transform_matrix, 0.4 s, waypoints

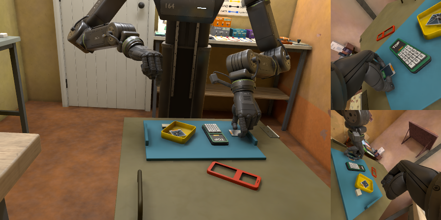R 474 -43 129, 40 31 -86, 51 70 49, 0, tips 18 37 68, 15 40 104, 5 37 63, -9 34 56, -19 33 50. L 479 190 8, 0 0 -100, -98 -19 0, 18, tips 14 -18 91, 14 -59 92, 5 -38 53, -8 -35 48, -18 -34 43. Base. Camera 1145 59 331, -92 -10 -38, -13 99 6
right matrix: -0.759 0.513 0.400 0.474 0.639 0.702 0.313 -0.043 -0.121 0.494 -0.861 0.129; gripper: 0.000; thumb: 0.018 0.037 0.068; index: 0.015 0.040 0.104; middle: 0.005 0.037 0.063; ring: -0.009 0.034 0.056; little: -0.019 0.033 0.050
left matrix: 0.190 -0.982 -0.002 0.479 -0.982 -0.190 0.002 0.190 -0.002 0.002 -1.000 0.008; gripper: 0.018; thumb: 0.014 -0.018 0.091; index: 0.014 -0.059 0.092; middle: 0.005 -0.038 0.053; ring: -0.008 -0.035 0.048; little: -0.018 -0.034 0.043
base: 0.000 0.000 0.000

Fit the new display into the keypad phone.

right matrix: -0.759 0.513 0.400 0.474 0.639 0.702 0.313 -0.043 -0.121 0.494 -0.861 0.130; index: 0.014 0.040 0.104; middle: 0.005 0.036 0.063
left matrix: 0.125 -0.992 -0.003 0.482 -0.992 -0.125 0.001 0.188 -0.002 0.003 -1.000 0.036; gripper: 0.003; thumb: 0.014 -0.024 0.089; index: 0.015 -0.052 0.089; ring: -0.008 -0.035 0.047; little: -0.017 -0.034 0.044
